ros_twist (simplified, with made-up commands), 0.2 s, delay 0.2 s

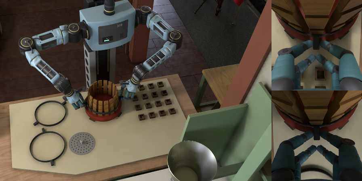R 388 -324 936, 8 41 -91, 98 -18 0, 13, tips 19 -14 130, 19 15 130, -19 8 129, -19 -8 130. L 435 -64 936, -7 -41 -91, -98 18 -1, 13, tips 19 14 130, 19 -15 130, -19 -9 130, -19 7 131. Base. Camera 1536 -658 2455, -56 34 -76, 44 89 7

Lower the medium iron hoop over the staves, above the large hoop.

right_twist: {linear: {x: 0.000, y: 0.000, z: 0.013}, angular: {x: 0.00, y: 0.00, z: 0.00}}
right_gripper: {position: 0.014}
right_thumb: {thumb_x: 0.000, thumb_y: -0.005, thumb_z: 0.000}
right_index: {index_x: 0.000, index_y: 0.000, index_z: 0.000}
right_middle: {middle_x: 0.000, middle_y: 0.030, middle_z: 0.005}
right_ring: {ring_x: 0.000, ring_y: -0.026, ring_z: 0.005}
left_twist: {linear: {x: 0.000, y: 0.000, z: 0.014}, angular: {x: 0.00, y: 0.00, z: 0.00}}
left_gripper: {position: 0.025}
left_thumb: {thumb_x: 0.000, thumb_y: -0.011, thumb_z: 0.005}
left_index: {index_x: 0.000, index_y: 0.012, index_z: 0.005}
left_middle: {middle_x: 0.000, middle_y: 0.000, middle_z: 0.000}
left_ring: {ring_x: 0.000, ring_y: 0.006, ring_z: 0.000}
cmd_vel: {linear: {x: 0.000, y: 0.000}, angular: {z: 0.00}}
